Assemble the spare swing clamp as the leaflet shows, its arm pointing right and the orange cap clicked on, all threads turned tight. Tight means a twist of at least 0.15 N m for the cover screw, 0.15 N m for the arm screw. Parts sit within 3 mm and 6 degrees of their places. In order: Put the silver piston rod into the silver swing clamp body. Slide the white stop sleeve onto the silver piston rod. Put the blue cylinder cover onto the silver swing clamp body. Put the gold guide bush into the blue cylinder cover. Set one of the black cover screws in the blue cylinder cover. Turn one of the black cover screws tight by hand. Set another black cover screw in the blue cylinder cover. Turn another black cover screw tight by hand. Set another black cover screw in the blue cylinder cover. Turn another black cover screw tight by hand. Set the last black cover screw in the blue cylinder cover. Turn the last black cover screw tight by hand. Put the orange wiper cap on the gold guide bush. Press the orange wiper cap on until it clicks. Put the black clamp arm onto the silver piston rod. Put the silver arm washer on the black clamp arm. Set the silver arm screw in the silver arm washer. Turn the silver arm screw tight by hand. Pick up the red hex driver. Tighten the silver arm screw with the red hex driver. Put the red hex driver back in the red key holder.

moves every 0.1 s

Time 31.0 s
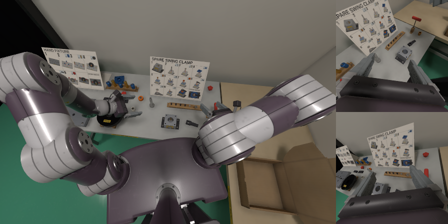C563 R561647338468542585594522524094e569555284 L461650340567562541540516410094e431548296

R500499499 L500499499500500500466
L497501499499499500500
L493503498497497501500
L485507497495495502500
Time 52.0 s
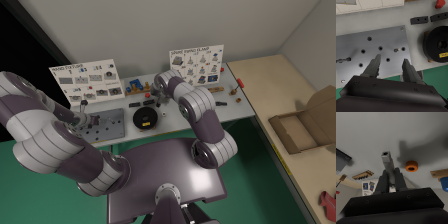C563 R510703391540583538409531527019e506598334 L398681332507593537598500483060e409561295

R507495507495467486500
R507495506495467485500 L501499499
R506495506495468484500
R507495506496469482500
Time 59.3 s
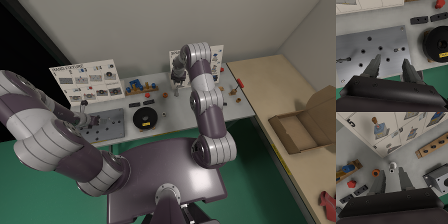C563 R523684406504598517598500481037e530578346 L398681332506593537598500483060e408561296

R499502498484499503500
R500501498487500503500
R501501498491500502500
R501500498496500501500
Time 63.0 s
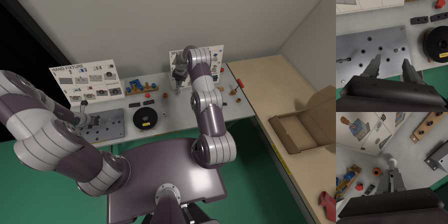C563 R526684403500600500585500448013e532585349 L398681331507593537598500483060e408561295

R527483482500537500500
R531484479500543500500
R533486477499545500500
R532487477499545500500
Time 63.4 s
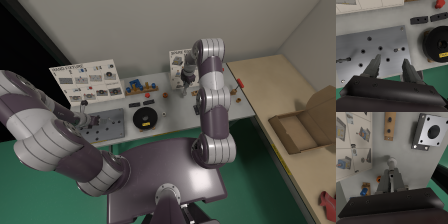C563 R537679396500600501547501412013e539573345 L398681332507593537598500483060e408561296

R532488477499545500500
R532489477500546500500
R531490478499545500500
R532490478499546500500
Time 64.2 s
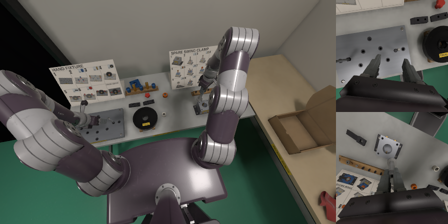C563 R564672376499600500420499439013e555560336 L397681332507593537598500483060e408561296

R528497480499541500500
R524501483500535500500
R516505488500524500500
R508508493499512500500
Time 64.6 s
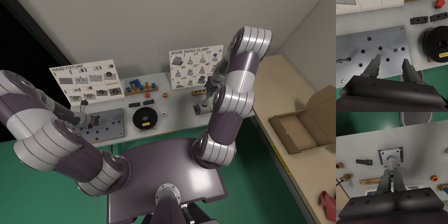C563 R573674370499600501402499479013e561558333 L397681332506593537598500483060e407561296

R503505497499505499500
hold
hold
hold
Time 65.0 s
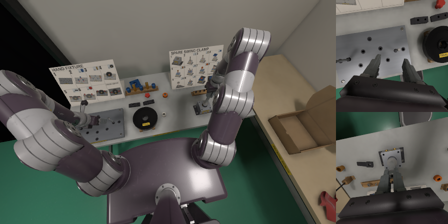C563 R573675370500600500402500481013e562559333 L397681332506593537598500483060e408561296

hold
hold
hold
R499498499
hold
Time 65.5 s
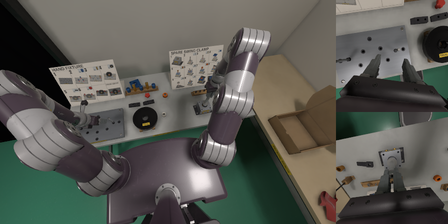C563 R573675370500600500402500481013e562559333 L397681332506593537598500483060e408561296

hold
hold
R500499499
R500502499
R500503499
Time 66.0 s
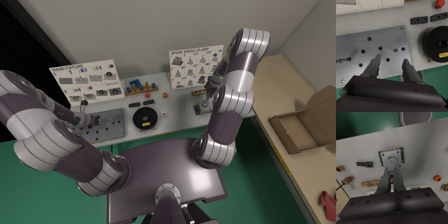C563 R573676370500600500402500481013e562560334 L397681332506593537598500483060e408561296

R500504499
R500504498501501501500
R500504498
R500503498
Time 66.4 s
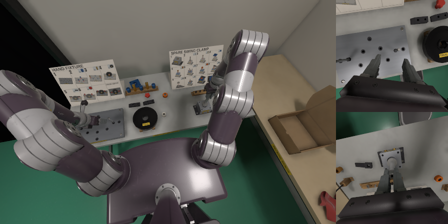C563 R573678370499600501402499482013e562561335 L397681332506593537598500483060e408561296

R500503499
R500503499
R500504499
R500504499500500500500
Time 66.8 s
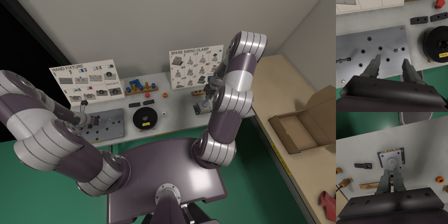C563 R573681370499600500402499482013e563563336 L397681332506593537598500483060e408561296

R500503499
R499503499
R499503499
R500504499
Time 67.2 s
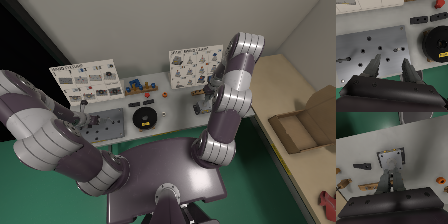C563 R573683370500600500402500482013e563565337 L397681332506593537598500483060e408561296

R500504499
R500504499
R500503499
R500503499
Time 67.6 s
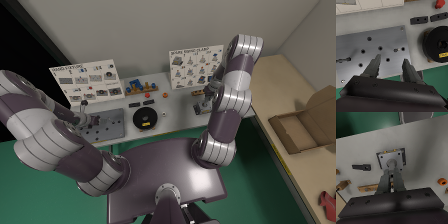C563 R573685370499600500402499482013e563567338 L397681332506593537598500483060e408561296

R500503499
R499504499
R499504499
R500504499
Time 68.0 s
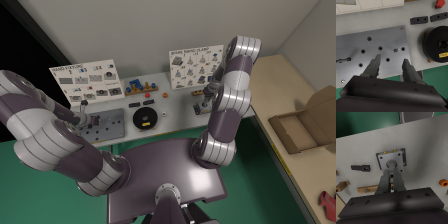C563 R573688370500600500402500482013e563568339 L397681332506593537598500483060e408561296

R500503499
R500503499
R500503499
R500504499
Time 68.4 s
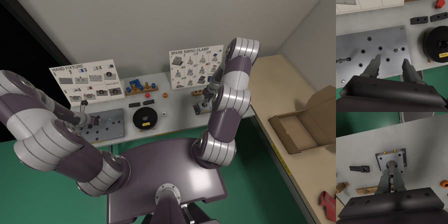C563 R573690370499600500402499482013e564570340 L397681332506593537598500483060e408561296

R499504499
R499503499
R500502499
hold
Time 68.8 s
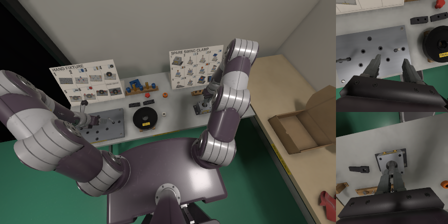C563 R573691371499600501402500482013e564571341 L398681332507593537598500483060e408561296

R500499500
hold
hold
R500499499
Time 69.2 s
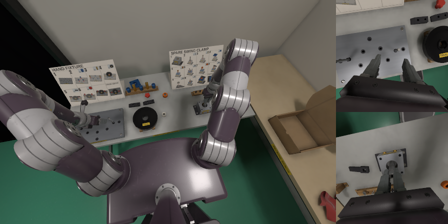C563 R573691370499600500402499482013e564571340 L397681332506593537598500483060e408561296

hold
hold
R500499499500500500515
hold
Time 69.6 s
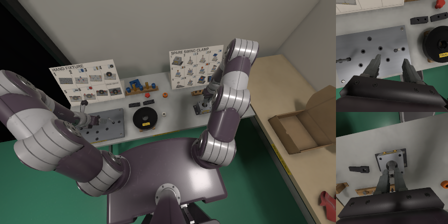C563 R573691370500600500402500482029e564571340 L397681332506593537598500483060e408561296

R500500499
hold
hold
R500495499
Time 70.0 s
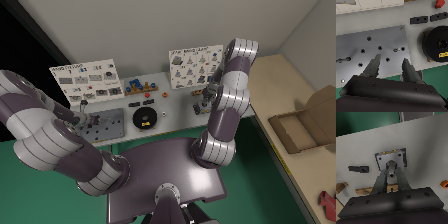C563 R573691370499600500402499482028e564571340 L397681332506593537598500483060e408561296

R499489499500500500520
R492482498500505501500
R483476496500511502500
R470482493500519504500
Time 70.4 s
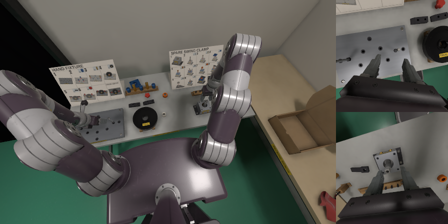C563 R568683370498600501400498493048e561566338 L397681332506593537598500483060e408561296

R456494491499527506500
R449506490497532508500
R447510489496534509500
R448512489495534508500
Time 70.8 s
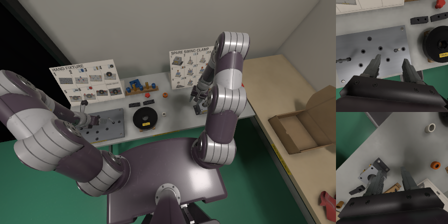C563 R547686366488599500408488538048e552564339 L398681332506593537598500483060e408561296

R448512489495534508500
R447512489494533508500
R447511489494533508500
R447511490493533508500
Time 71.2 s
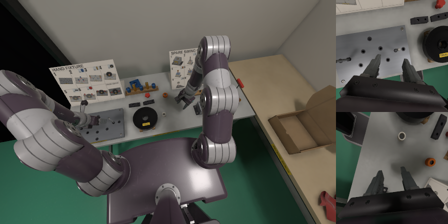C563 R525691363478597500438486577048e541568341 L398681332506593537598500483060e408561296

R448511490492533509500
R448511490491533509500
R448512490490532508500
R453514491491528507500
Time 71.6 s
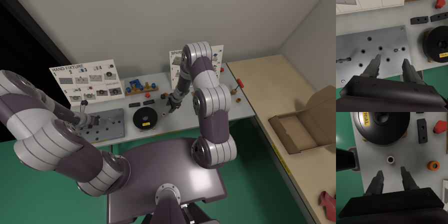C563 R503696359467594500481493598048e528574341 L398681332506593537598500483060e408561296

R462518493492524506500
R475518495495516505500
R488517497497508503500
R497511499499503502500
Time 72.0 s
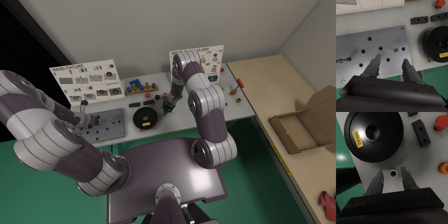C563 R494704358463593501501500600048e521582342 L398681332507593537598500483060e408561296

hold
hold
hold
R501501498
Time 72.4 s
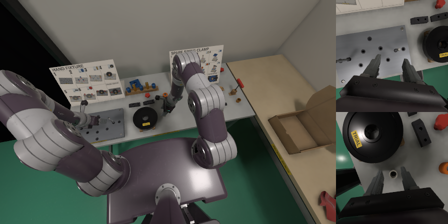C563 R494704358462592501501499600048e521583342 L398681332507593537598500483060e408561296

R501507499
R502513499
R502518499
R502519499501500500500
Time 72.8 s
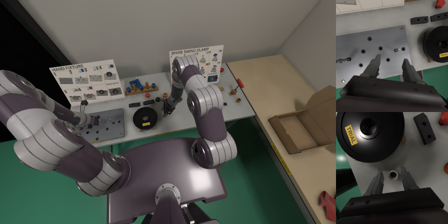C563 R494711358462592501501500600048e521588343 L398681332507593537598500483060e408561296

R501514499
R501508499
hold
hold
R501499499
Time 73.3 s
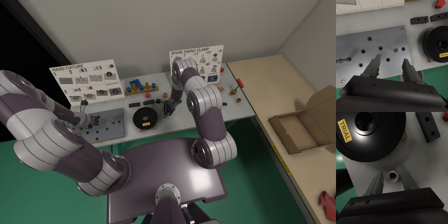C563 R494714358462592501501499600048e521592344 L398681332507593537598500483060e408561296

R501499499500500500460
R501499499500500500460
R501499499500500500463
hold
hold
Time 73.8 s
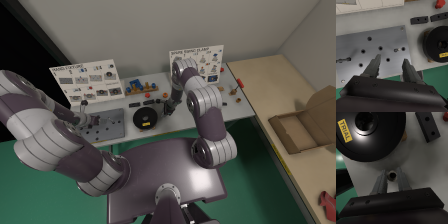C563 R494714358462593501501499600029e521592344 L398681332507593537598500483060e408561296

R501493499
R501487499
R501484499
R501485499
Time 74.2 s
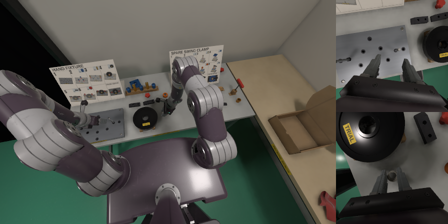C563 R494710358462592502501499600029e521588343 L398681332507593537598500483060e408561296

R501490499
hold
hold
hold
hold
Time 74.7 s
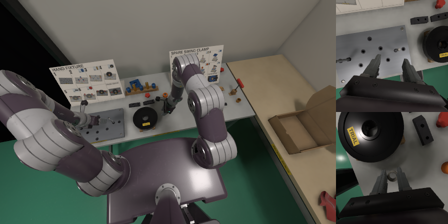C563 R494707358462593501501499600029e521586343 L398681332507593537598500483060e408561296

R502494499
R506488500500502500500
R516482502499507499500
R527479504499511498500e517478501 Le501500501
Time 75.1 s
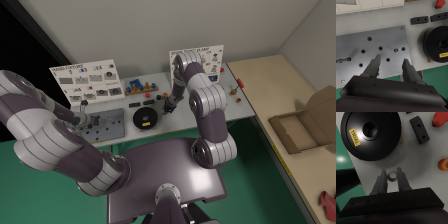C563 R497703358463593503505499600029e524582342 L398681332507593537598500483060e408561296

R537478506499516497500
R545478508499519497500
R548479509499521497500
R549480509499522497500
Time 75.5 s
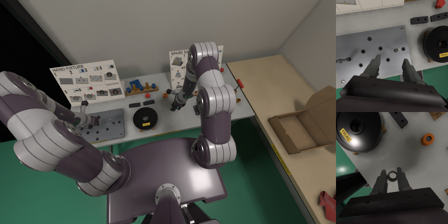C563 R514695362467594511531500595029e535573341 L398682332507593537598500483060e408562296

R550482509499523497500
R551482510500523498500
R550482510501522499500
R550482510501522499500
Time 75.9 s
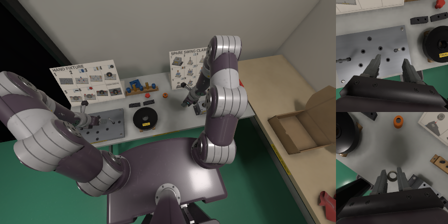C563 R535687366474594520559499580029e549565337 L398682332507593537598500483060e408562296

R550482510501522499500
R550482510501522500500
R550484510502523501500
R550486511502523501500
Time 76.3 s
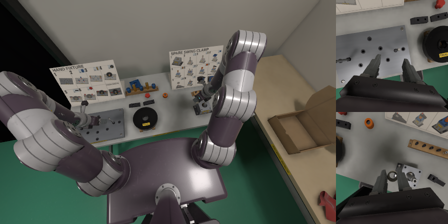C563 R553680369480594528579499561029e561560332 L398682332507593537598500483060e408562296

R546490510503520501500
R538495507502516501500
R525502505502511501500
R513507503501506500500
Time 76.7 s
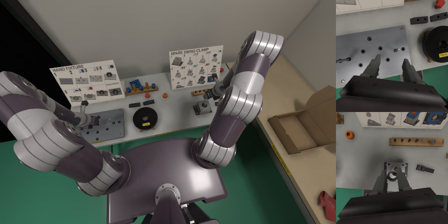C563 R571678372486593535593500537029e569560329 L397682332506593537598500483060e408562296

R505505501501503500500
hold
hold
hold
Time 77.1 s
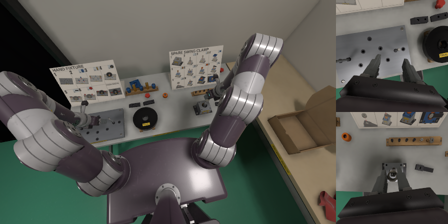C563 R573679373487592536594499534029e570561330 L397682332506593537598500483060e408562296

R500501498
R500503498
R500504499500500499500
R500505499
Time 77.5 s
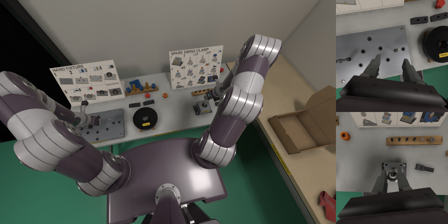C563 R572681373488592536594499535029e570562330 L397682332506593537598500483060e408562296

R500505499
R500504499
R500505499
R500505499
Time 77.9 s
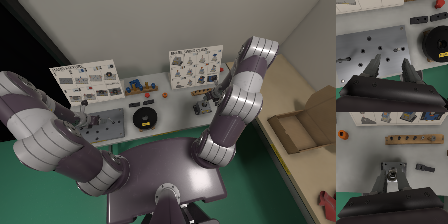C563 R572684373488592536594499534029e570564331 L397682332506593537598500483060e408562296

R500505499
R500505498
R500505499
R500504499
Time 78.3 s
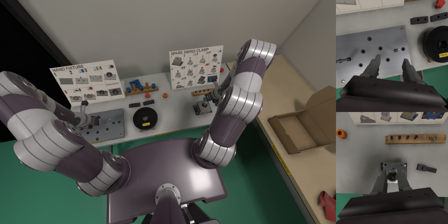C563 R572686373488592536594499534029e570567332 L397682332506593537598500483060e408562296

R500505499
R500505499
R500504499
R500503499
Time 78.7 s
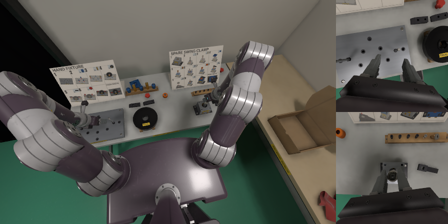C563 R572688373488592536594499534029e570569332 L397682332506593537598500483060e408562296

R500502499
R500501499
hold
hold
hold
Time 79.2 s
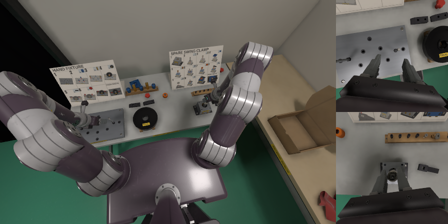C563 R572689373488592536594499534029e570569333 L397682332506593537598500483060e408562296

R500504499
R500509499
R500516499
R500520498
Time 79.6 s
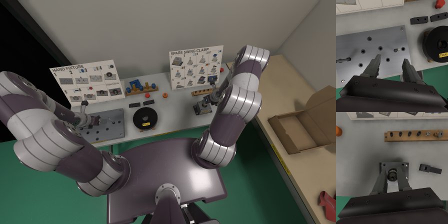C563 R572694373488592536594499535029e571573334 L397682332506593537598500483060e408562296

R500521498500500500500
R501517499
R500511499
R500506499500500500515
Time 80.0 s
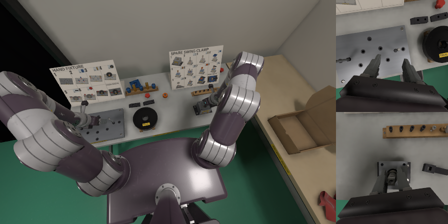C563 R572701372488593536594499535029e572580335 L397682332506593537598500483060e408562296

R500502499
hold
hold
R500498499
